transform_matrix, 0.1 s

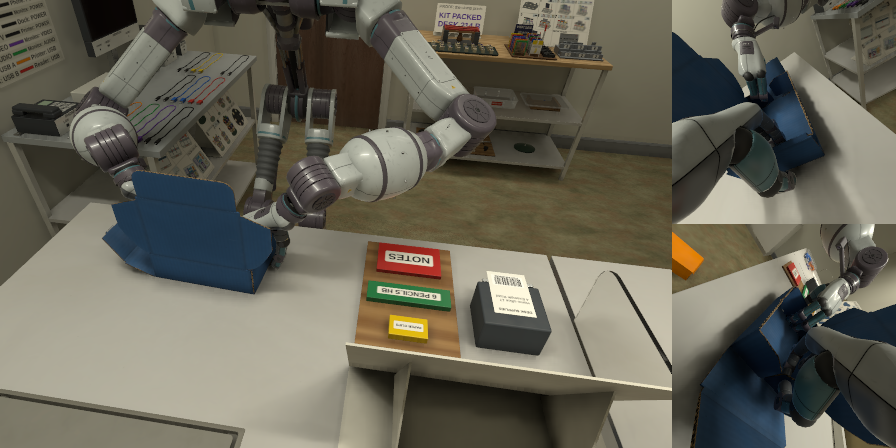R 699 -111 34, 44 -1 -90, 4 100 1, 0, tips 26 45 133, 30 63 135, 9 55 79. L 670 106 26, 1 -1 -100, -10 99 -1, 40, tips 21 -28 153, 30 -87 154, 6 -91 154. Base. Camera 1353 363 681, -79 -11 -61, -16 99 3
right matrix: -0.895 0.039 0.445 0.699 0.039 0.999 -0.010 -0.111 -0.445 0.008 -0.896 0.034; gripper: 0.000; thumb: 0.026 0.045 0.133; index: 0.030 0.063 0.135; middle: 0.009 0.055 0.079
left matrix: -0.995 -0.101 0.008 0.670 -0.101 0.995 -0.006 0.106 -0.007 -0.007 -1.000 0.026; gripper: 0.040; thumb: 0.021 -0.028 0.153; index: 0.030 -0.087 0.154; middle: 0.006 -0.091 0.154
base: 0.000 0.000 0.000

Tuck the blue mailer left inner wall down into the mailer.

right matrix: -0.894 0.039 0.446 0.700 0.037 0.999 -0.012 -0.111 -0.446 0.006 -0.895 0.033; thumb: 0.029 0.055 0.128; index: 0.030 0.054 0.129
left matrix: -0.995 -0.097 0.008 0.670 -0.097 0.995 -0.006 0.106 -0.007 -0.006 -1.000 0.029; gripper: 0.039; thumb: 0.021 -0.029 0.154; index: 0.030 -0.088 0.154; middle: 0.006 -0.090 0.155
